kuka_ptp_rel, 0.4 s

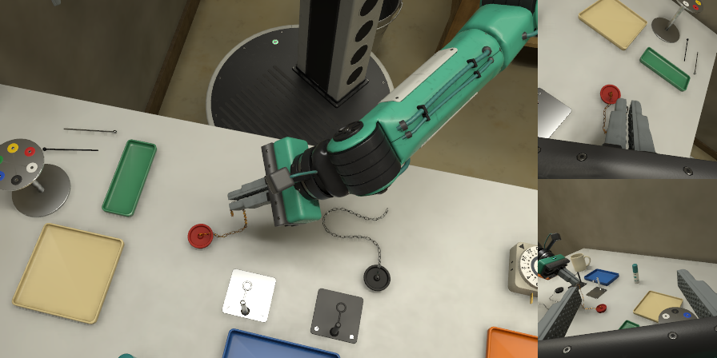R joints 9 6 -12 102 81 -59 113, 574 -11 1089, 36 93 -7, 93 -36 5, 110. L joints -13 28 12 106 68 -62 142, 497 360 931, 57 -52 -63, -53 -83 21, 4. Torso joints 828. Camera 654 618 1652, -27 -32 -91, -74 67 -2

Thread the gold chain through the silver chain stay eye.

L: PTP_REL {A1 3.38, A2 -1.50, A3 3.35, A4 1.89, A5 -8.20, A6 -1.37, A7 18.09}
L: GRIP(6.5)
